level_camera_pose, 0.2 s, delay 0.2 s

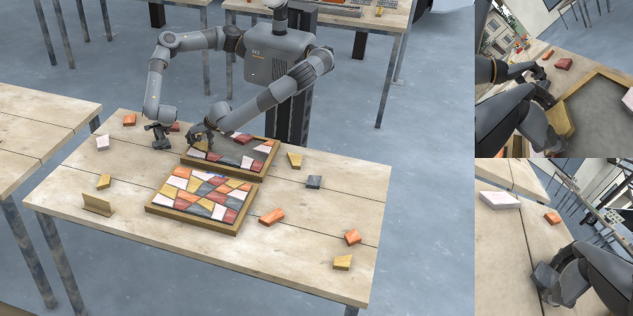R -332 1193 1600, 0 100 -1, -40 1 92, 42, tips 16 16 124, 26 75 125, 6 75 125, -13 40 63. L -154 1171 1553, 1 100 0, 92 -1 -39, 62, tips 17 -8 124, 27 -86 125, 6 -87 124, -13 -42 57. Base. Camera 1190, 0 63 78, 100 0 0
R417798650500600499460501592042t500500500i500500500m500500500r500500500 L462793638501600500592499461062t500500500i500500500m500500500r500500500 B500500500

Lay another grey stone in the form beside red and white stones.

R417798650500600499460501592028t501516497i499492499m500491498r500501496 L461793638501600500594499466047t501484499i499508500m500508499
